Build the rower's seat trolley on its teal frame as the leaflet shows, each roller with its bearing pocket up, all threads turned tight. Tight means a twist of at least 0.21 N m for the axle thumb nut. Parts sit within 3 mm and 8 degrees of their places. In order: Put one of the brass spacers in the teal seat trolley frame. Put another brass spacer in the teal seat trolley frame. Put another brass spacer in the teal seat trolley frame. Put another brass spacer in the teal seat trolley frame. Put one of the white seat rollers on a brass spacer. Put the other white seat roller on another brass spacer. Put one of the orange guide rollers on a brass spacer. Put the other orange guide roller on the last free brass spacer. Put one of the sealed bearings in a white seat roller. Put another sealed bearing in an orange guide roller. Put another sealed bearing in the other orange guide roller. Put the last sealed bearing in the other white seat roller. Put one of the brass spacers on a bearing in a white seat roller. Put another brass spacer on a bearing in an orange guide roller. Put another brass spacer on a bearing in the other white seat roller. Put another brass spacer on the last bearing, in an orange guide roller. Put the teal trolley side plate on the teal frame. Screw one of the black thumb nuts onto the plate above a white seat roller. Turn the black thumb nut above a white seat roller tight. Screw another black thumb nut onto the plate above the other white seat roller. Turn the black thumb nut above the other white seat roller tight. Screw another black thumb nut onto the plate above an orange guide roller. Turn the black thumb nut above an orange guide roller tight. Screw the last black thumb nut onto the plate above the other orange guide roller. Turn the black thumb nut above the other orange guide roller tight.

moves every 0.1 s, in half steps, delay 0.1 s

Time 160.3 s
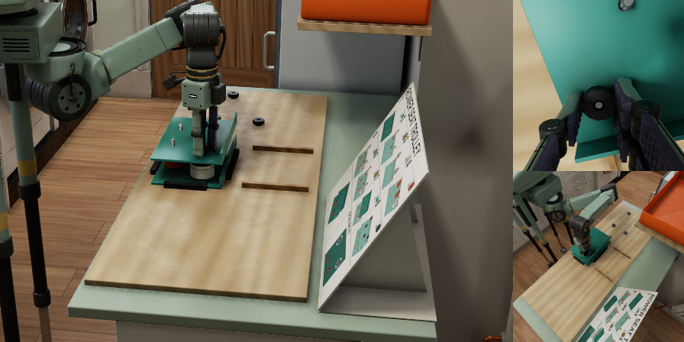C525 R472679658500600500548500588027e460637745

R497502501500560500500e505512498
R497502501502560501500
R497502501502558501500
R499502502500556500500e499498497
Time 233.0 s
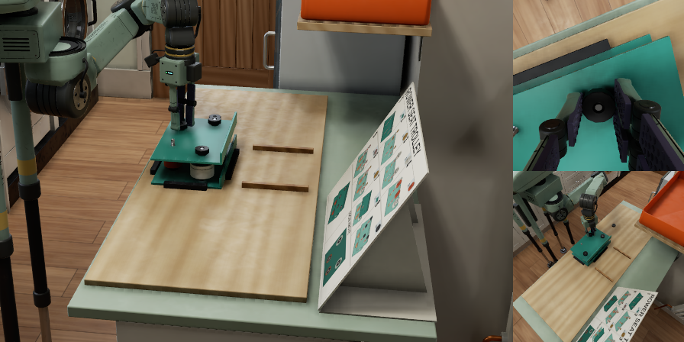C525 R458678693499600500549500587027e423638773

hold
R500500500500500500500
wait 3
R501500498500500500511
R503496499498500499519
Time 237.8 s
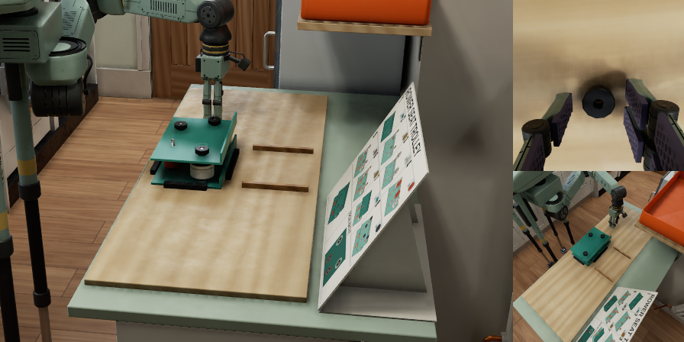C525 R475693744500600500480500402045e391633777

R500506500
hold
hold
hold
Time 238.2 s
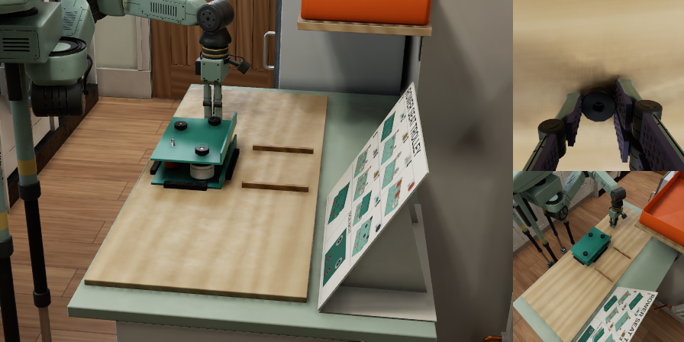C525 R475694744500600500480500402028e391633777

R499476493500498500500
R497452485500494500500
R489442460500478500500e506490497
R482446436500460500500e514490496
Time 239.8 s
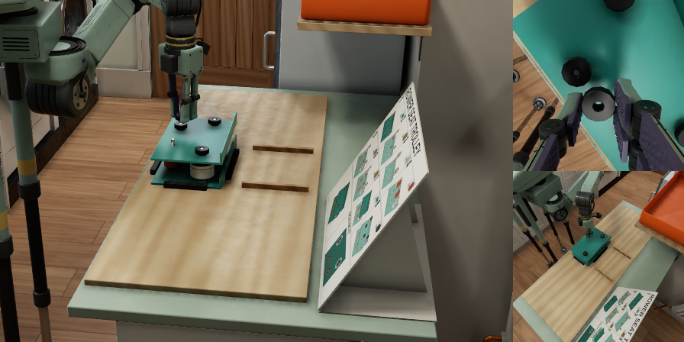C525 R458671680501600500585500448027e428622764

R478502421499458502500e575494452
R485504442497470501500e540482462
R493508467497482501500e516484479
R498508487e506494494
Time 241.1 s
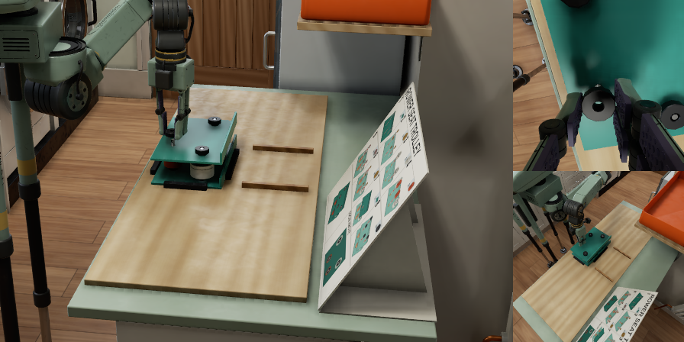C525 R456675670500600500595500470027e437622758

R501514503
R500510500
hold
hold
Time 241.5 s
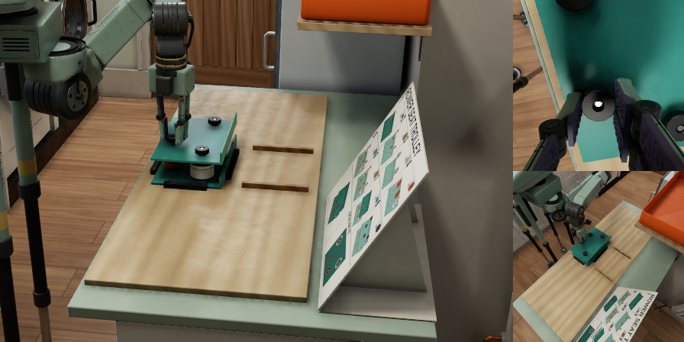C525 R456677670500600500595500470027e437622759

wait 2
R502500501500544500504
R502500501500588500500e545560501
R502500501500600500500
R502500501500604500500
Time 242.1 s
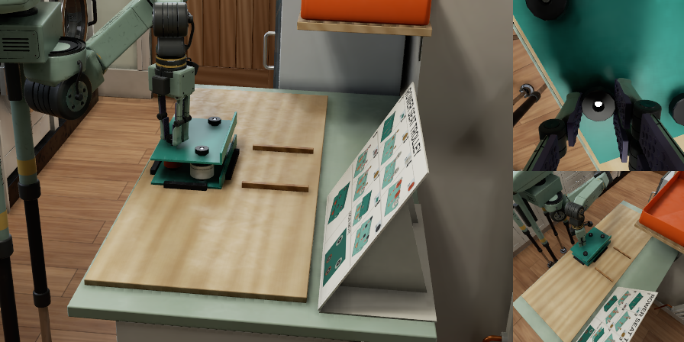C525 R456677670500600500574500433027e444632759

R502500501500604500500e522532496
R503500499500604500500e503504499
R503500499501604498500e497494501
R502500501501602498500e500500500
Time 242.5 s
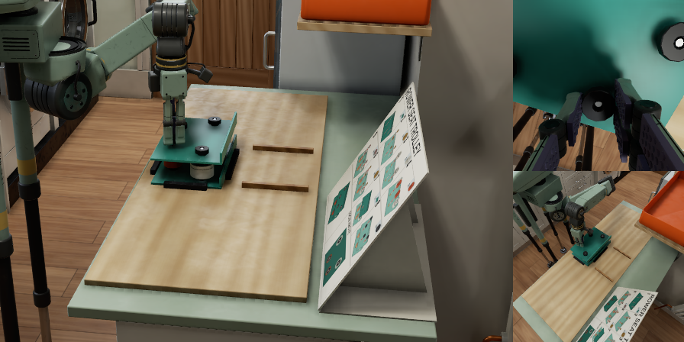C525 R456677670500600500505500400027e447636758

R502500501500602500500e503504499
R503500499500604500500e498496499
R503500499500604500500e496492500
R501500498500606500500e500500500
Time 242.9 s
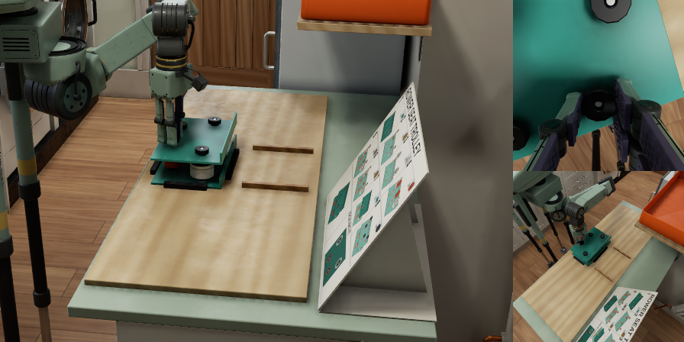C525 R456677670500600500434500425027e447636758

R501500498501606498500e503502499
R500500500500606500500e498496499
R500500500500604500500e496492500
R500500500501604498500e500500500
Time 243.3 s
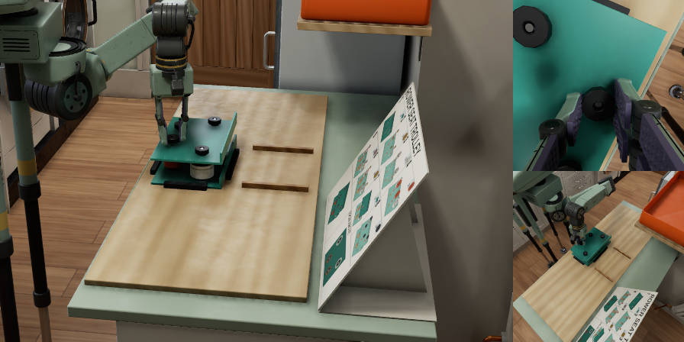C525 R456677670500600500400500494027e447636758

R500500500500606500500e503504499
R500500500500606500500e500500500
R500500500501604498500e497494501
R500500500500602500500e500500500
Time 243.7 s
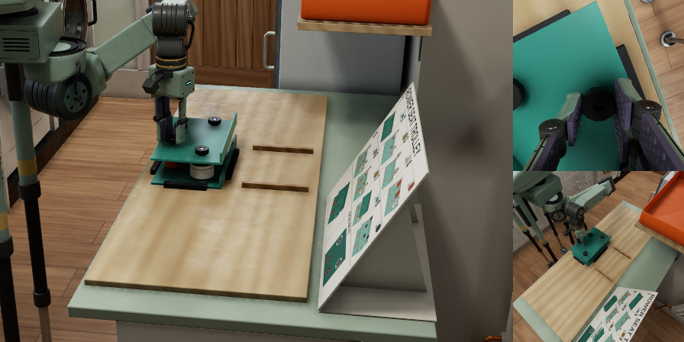C525 R456677670500600500426500567027e447636758

R500500500500602500500e500502500
R500500500500606500500e498498499
R500500500500606500500e497496501
R500500500500606500500e500500500
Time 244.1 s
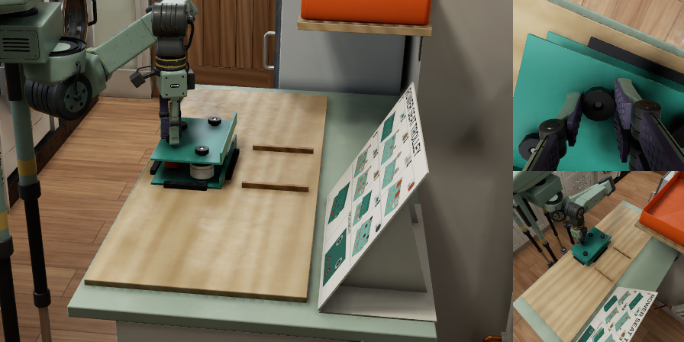C525 R456678670500600500503500600027e447636758

R500500500500606500500e503504499
R500500500500604500500e500500500
R500500500501606498500e511516497
R502500501501598498500
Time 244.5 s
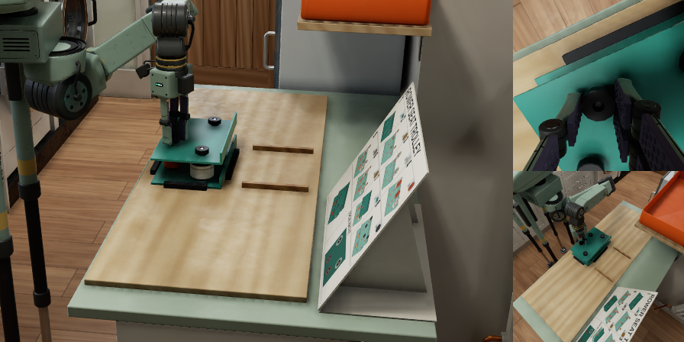C525 R456678670500600500567500574027e448638758

R502500501500560500500
R502500501500522500500
hold
hold
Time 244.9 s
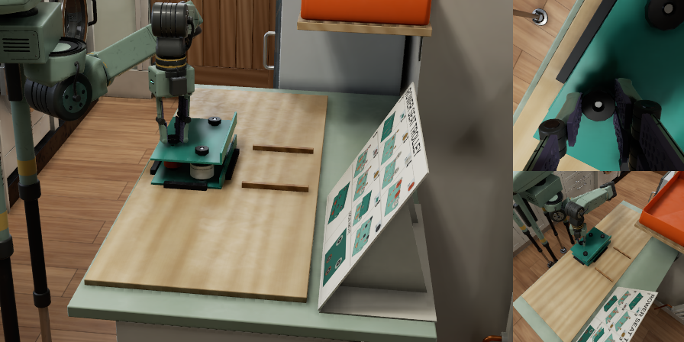C525 R456678670500600500589500545027e451643757

R500500500500454500510e478464507
R500500500500406500509
R500500500500388500500
R500500500500388500500e450428505
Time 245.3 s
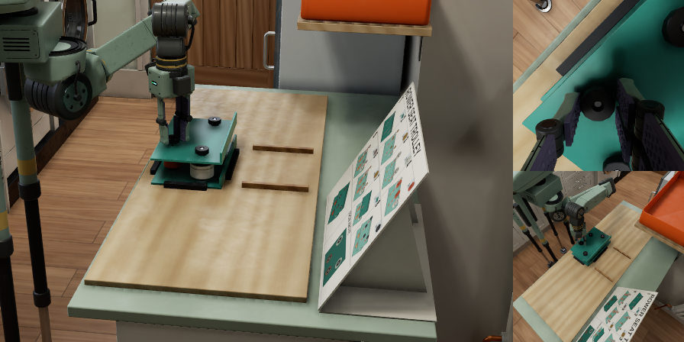C525 R456678670500600500553500585036e445633759

R500500500500388500500e467454503
R500498500500388500500e492490503
R502500501498388499500e501506503
R500500500498390499500e495496502
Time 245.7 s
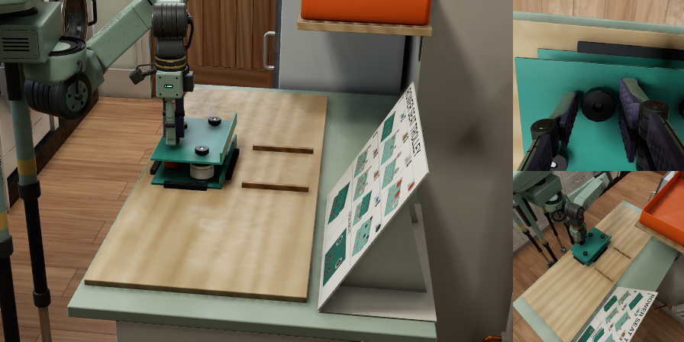C525 R456678670500600500483500598036e441627759

R498500499500390500500e497496501
R500500500500390500500e501502498
R502500501500390500500e504506502
R500500500500390500500e508510502
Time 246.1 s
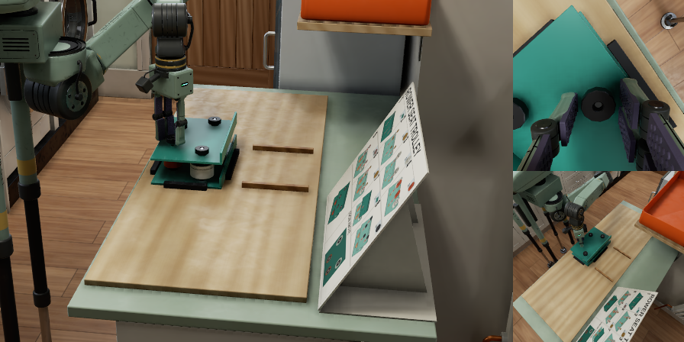C525 R456678670500600500416500554036e441627759

R500500500498388499500e504508502
R500500500498390499500e493494501
R500500500500388500500e491488500
R500500500500390500500e498496499
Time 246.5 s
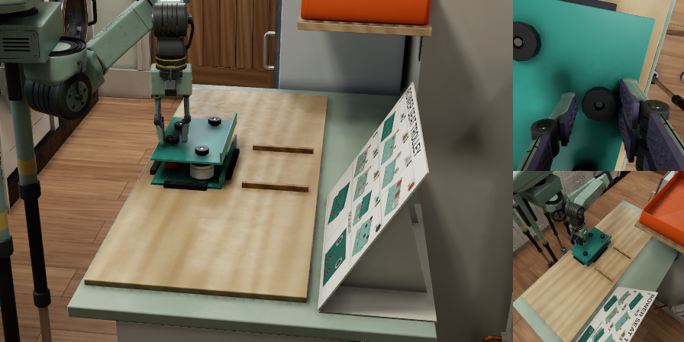C525 R456678670501600500404500473036e440626759

R500500500500390500500e506508501
R500500500500390500500e504504500
R500500500500390500500e496494500
R500500500500390500500e497498501
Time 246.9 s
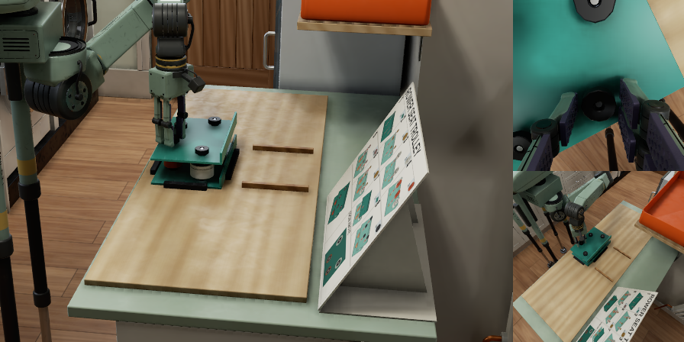C525 R456678670500600500456500410036e440626759

R500500500500390500500e502502501
R500500500500392500500e504504502
R500500500500390500500e506508501
R500500500500388500500e504506502
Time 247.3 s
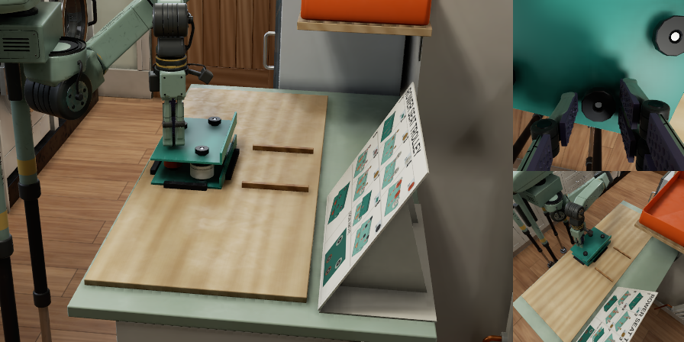C525 R456678670500600500536500407036e441627759

R500500500500390500500e488484501
R500500500500398500487e480472499
R500500500500438500500
R500500500500486500500e502504501
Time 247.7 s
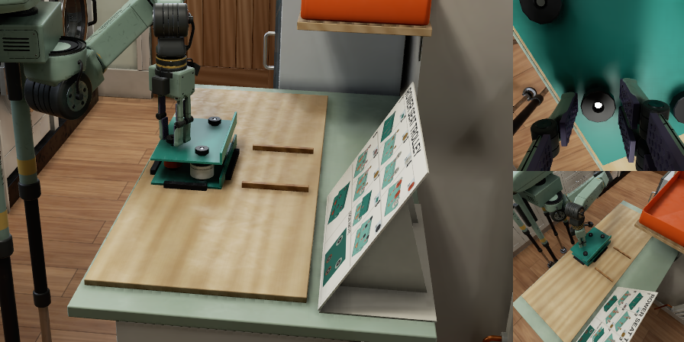C525 R456678670500600500591500458033e438623759

R500500500500544500500
R500500500500590500500
R500500500500608500500
R503500499500612500494e531544496
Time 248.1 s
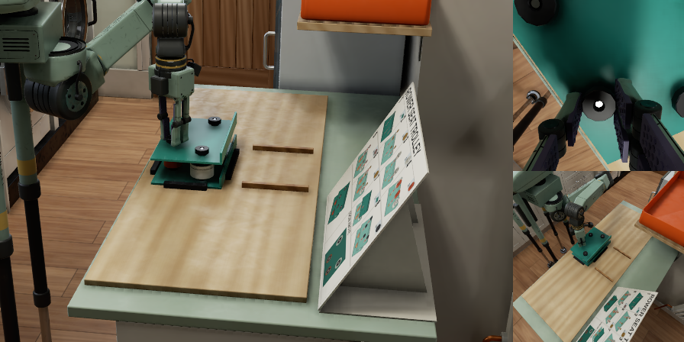C525 R456678670500600500566500425028e446634758

R503500499500608500500e513518498
R503500499500610500500e506510501
R501500498500610500500e504506500
R501500498500612500500e499498502
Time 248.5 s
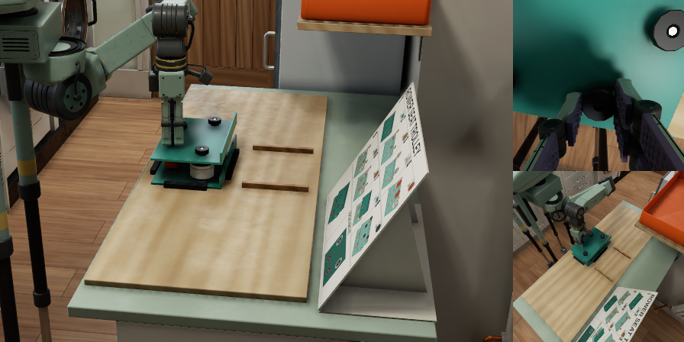C525 R456678670500600500489500401028e448637758

R501500498500610500500e494492503
R501500498500610500500e496494503
R500500500500608500500e502504501
R500500500500610500500e504508500
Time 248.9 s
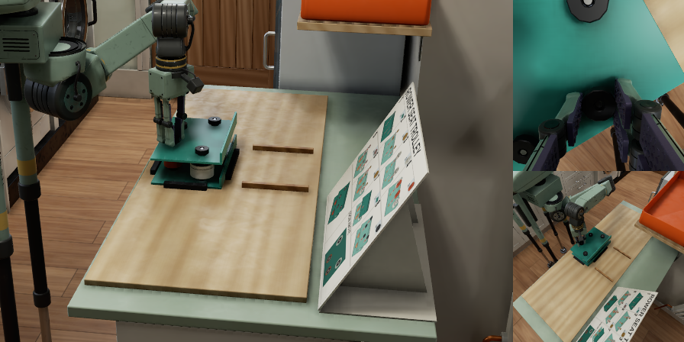C525 R456678670500600500413500450028e448637758

R500500500500610500500e500500500
R500500500500612500500e497498501
R500500500500610500500e503506499
R500500500500612500500e498498499
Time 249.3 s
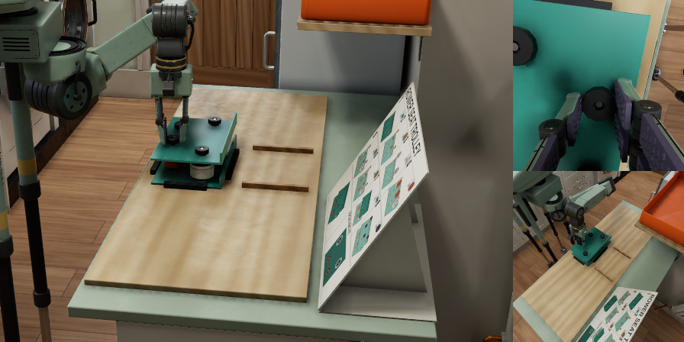C525 R456678670500600500402500520028e448637758

R500500500500610500500e497496501
R500500500500610500500e497496501
R500500500500612500500e498496499
R500500500500610500500e503504499
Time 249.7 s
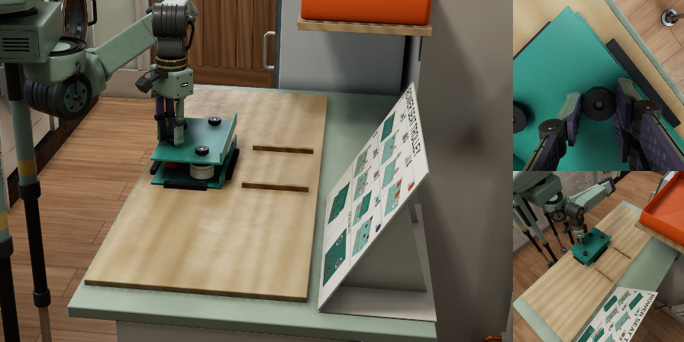C525 R456678670500600500449500586028e447637758

R500500500500610500500e505508498
R500500500500610500500e501500498
R500500500501610498500e493488501
R500500500501610498500e495492502
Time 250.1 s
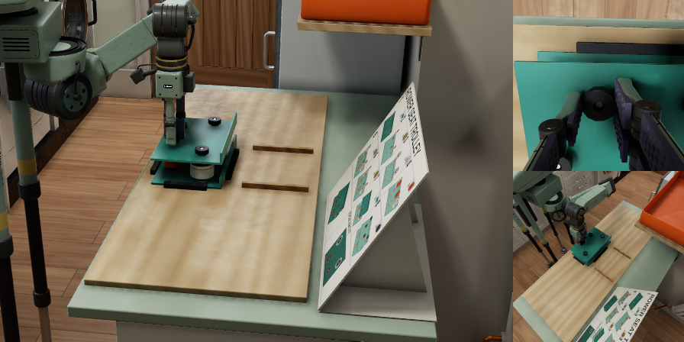C525 R456678670500600500529500596028e447637758

R502500501500612500500e508512497
R502500501502602501500
R502500501501564498500
hold
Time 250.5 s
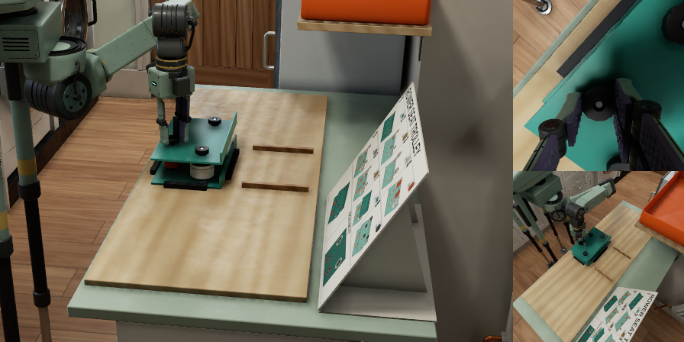C525 R456678670500600500587500549028e451642757

hold
R502500501500500500500
hold
hold
